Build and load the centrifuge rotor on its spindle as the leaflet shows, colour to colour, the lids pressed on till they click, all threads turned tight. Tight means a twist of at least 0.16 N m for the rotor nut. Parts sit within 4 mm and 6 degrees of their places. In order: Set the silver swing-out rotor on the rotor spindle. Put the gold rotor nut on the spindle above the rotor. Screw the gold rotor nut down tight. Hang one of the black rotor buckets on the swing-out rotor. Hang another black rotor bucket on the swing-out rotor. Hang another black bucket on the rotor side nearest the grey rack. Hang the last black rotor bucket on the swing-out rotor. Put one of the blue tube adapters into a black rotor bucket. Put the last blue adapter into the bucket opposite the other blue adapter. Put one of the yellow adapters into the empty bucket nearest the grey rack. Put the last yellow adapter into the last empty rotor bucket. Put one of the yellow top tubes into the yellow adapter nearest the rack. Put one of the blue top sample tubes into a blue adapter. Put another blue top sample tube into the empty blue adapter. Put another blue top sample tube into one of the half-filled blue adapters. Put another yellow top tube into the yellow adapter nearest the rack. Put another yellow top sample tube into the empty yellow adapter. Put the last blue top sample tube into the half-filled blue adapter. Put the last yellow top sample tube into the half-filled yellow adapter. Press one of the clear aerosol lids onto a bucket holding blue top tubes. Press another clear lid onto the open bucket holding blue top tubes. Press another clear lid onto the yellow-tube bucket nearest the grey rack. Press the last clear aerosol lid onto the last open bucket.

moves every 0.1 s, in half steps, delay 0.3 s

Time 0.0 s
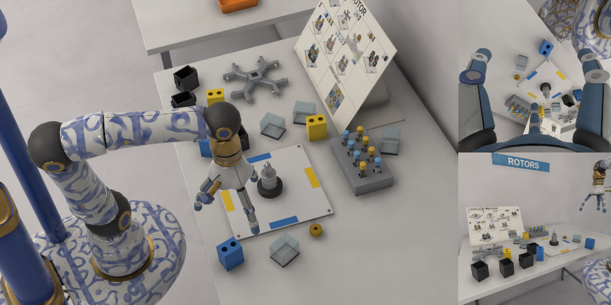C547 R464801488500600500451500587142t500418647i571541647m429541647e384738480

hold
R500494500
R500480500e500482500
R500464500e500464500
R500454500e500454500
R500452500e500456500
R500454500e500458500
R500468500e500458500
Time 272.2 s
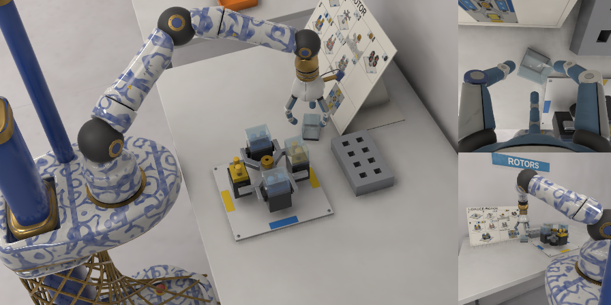C547 R512849600501600500476500403072t500456647i538522647m462522646e432766604

R503512500501494501500t500506500i495497500m505497500
R506526500500490503500t500512500i490494500m510494500
R506530500500492503500t500513500i489494500m510494500
R503524500t500502500i497498500m504498500
R500514500t500509497i489494496m510494497
Rt500518493i478487490m522488491
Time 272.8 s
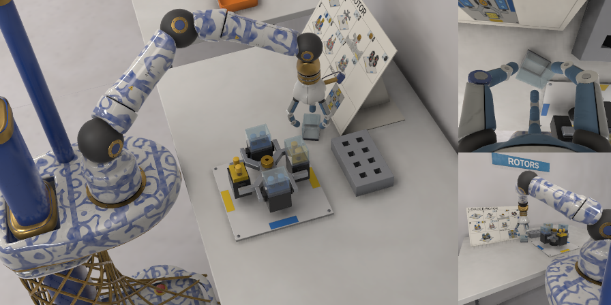C547 R512853600499600500481500402054t500466647i530517647m469518647e434769603

Rt500527488i467482482m532482483
Rt500525489
hold
Rt500523490
Rm531483483
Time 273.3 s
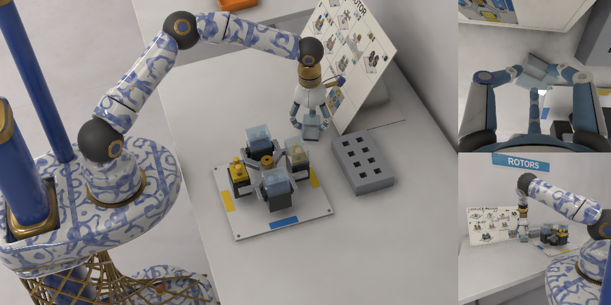C547 R512855600499600500481500402046t500470645i528515646m472515646e435769604

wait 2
R499478499
R499452499
R500422500
R500402497
R495394491m532484483
R488396484500498500500e479460484
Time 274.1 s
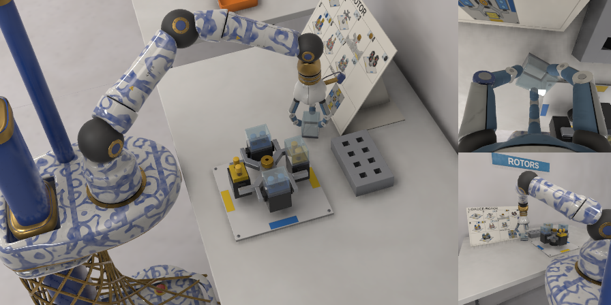C547 R512848600499600500481500402046t500470645i527515646m472515646e433765602

R468410467500492500500
R449426446500486500500
R433444429499484501500
R426458419499482501500
R422474414499480501500
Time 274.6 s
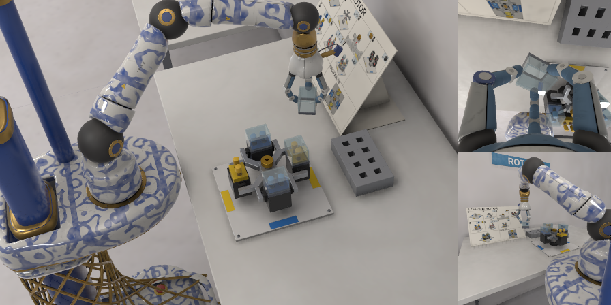C547 R508822595500600501485501401046t500470645i528515646m472516646e425751597

R417484413500478503500e436442459
R416490411499478501500
R418492410499480501500t500522491i468484483m532484483
R418494410499480501500
R419496412497480503500
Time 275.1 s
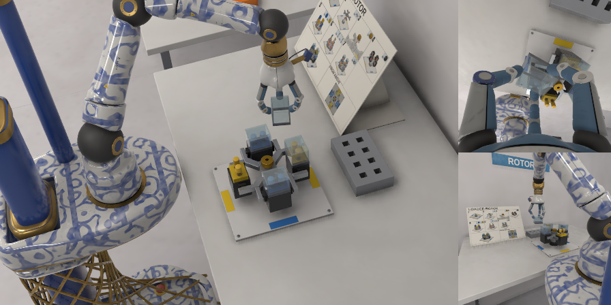C547 R488814573501600502502502400046t500470645i528515646m472516646e407734585

R424506420497480503500e441468426
R434516430499484501500e455480449
R455524452499488501500e475492474
R474526475e493498487
R490518490e502500496
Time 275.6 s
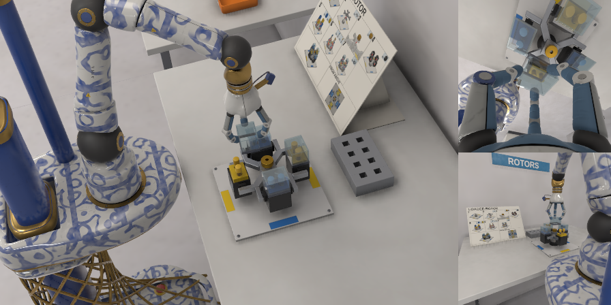C547 R467814550501600502520502402046t500470645i528516646m472516646e391723566

hold
hold
hold
R500500500i468485483m532485483
hold
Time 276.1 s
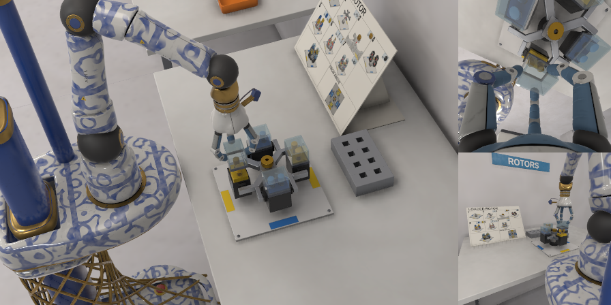C547 R462818545500600501524501403046t500470645i528516646m472516646e390723564

hold
R500500500499498501500
R500504503496498501500
R501508504496498501500
R501510504496498501500
R501510501
R500510500
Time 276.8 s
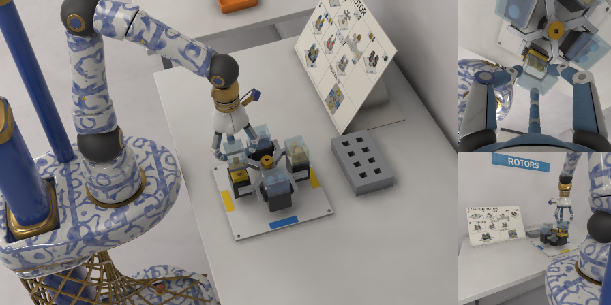C547 R462819546500600499525499403046t500471645i527516646m472516646e391723565

R500510500
R500512500
R500512500
R501510499
R500510500i467485483m533485483
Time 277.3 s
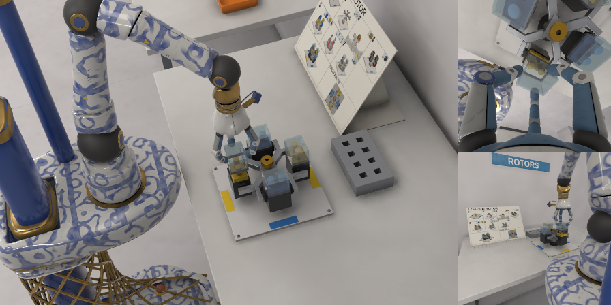C547 R462821546499600498525498403046t500471645i527516646m472516646e392723565

R500510500
R500510500
R500510500
R500512500
R500512500
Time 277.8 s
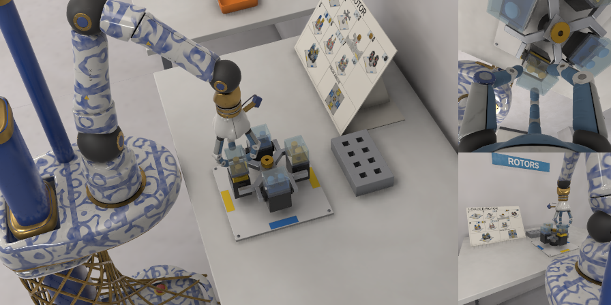C547 R462824546499600498525498403046t500471645i527516646m472516646e393723565

R500510500
R501510499
R500510500
R500510500
R500512500
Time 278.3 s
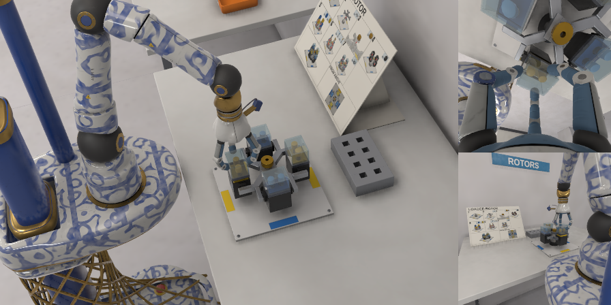C547 R462828546499600498525498403046t500471645i527516646m472516646e396724567

R500512500
R500512500t500521492i466486482m534485482
R500516500
R500520500t500522490i470482483m530482484
R501500499
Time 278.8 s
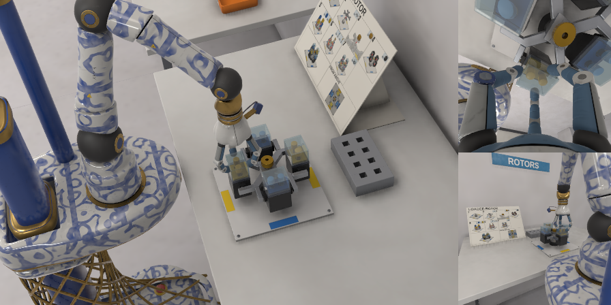C547 R462830546499600498525498403046t500471645i527516646m472516646e397725568

hold
R500502500
hold
hold
hold
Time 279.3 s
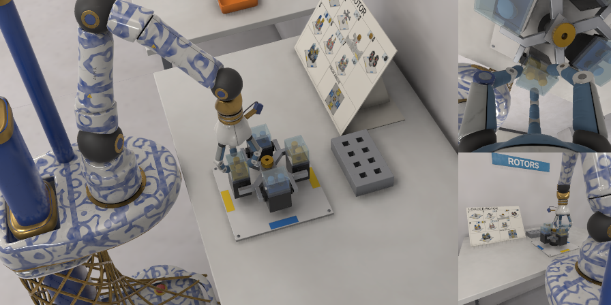C547 R463830546499600498526498403046t500471645i527515645m472515645e397725568

R500500500
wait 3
Rt500519493i475486489m525486489
R500502500500498500500t500507498i490494497m510495497
Rt500499500i500500501m500500501
R499502501500500500500t500499500i501500500m499500500
Rt500499500i501501500m499501500
R500502500t500498500i501501500m499501500
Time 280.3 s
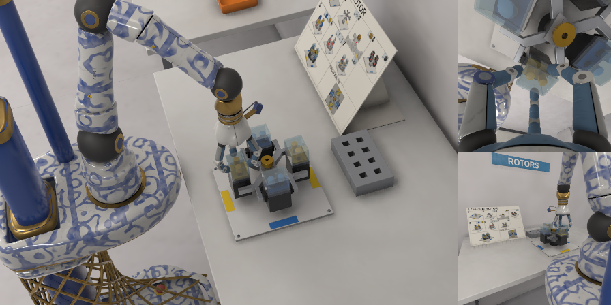C547 R462830546499600498526498403047t500470645i528516646m471516646e397724568

Rt500494500i504502500m496503500
Rt500489501i509506500m492506500
Ri508505500
Rt500493501m496503500
Ri502501500
